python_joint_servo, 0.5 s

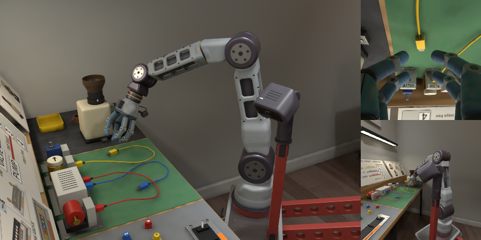R joints 5 5 110 39 51 -167, 830 78 70, 36 45 -81, -78 63 0, 32, tips 18 -25 146, 18 23 146, -18 26 146, -18 -26 146. Torso joints 99. Base. Camera 317 1211 698, 20 -88 -42, -98 -22 -1
arm.servo_j([0.083, 0.085, 1.917, 0.672, 0.881, -2.910])
arm.gripper.move(0.032)
arm.move_thumb(0.018, -0.025, 0.146)
arm.move_index(0.018, 0.023, 0.146)
arm.move_middle(-0.018, 0.026, 0.146)
arm.move_ring(-0.018, -0.026, 0.146)
torso.move(0.099)
base.move(0.000, 0.000, 0.000)

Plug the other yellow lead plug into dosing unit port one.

arm.servo_j([0.069, 0.103, 1.925, 0.679, 0.853, -2.915])
arm.gripper.move(0.033)
arm.move_thumb(0.018, -0.024, 0.147)
arm.move_index(0.018, 0.024, 0.146)
arm.move_middle(-0.018, 0.024, 0.147)
arm.move_ring(-0.018, -0.024, 0.147)
